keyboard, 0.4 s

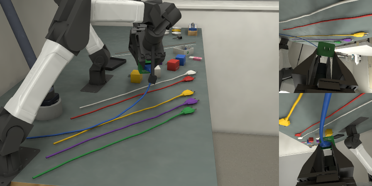R 30 375 1118, -13 64 76, -98 2 -18, 34. L 16 375 1175, 13 66 -74, 99 -1 17, 49. Camera 1297, 0 39 92, 100 1 0

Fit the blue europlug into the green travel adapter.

R> a4 f2 w1 k1 x10 L> a3 f2 w1 i1 j1 x10
